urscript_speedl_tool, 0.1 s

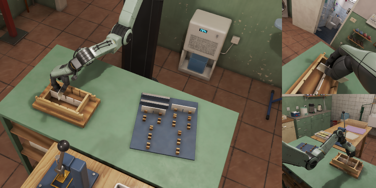R -324 1187 984, -6 99 -13, -96 -2 28, 0, tips 20 46 148, 31 65 150, 8 65 149, -13 52 67. Base. Camera 1333, 6 77 63, 100 -7 0

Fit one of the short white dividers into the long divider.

speedl(in_tool([0.018, 0.097, 0.024, -0.03, -0.02, 0.26]), a=5)
rq_move(255)
set_thumb([0.000, 0.000, 0.000])
set_index([0.000, 0.000, 0.000])
set_middle([0.000, 0.000, 0.000])
set_ring([0.000, 0.000, 0.000])
set_base([0.000, 0.000, 0.00])
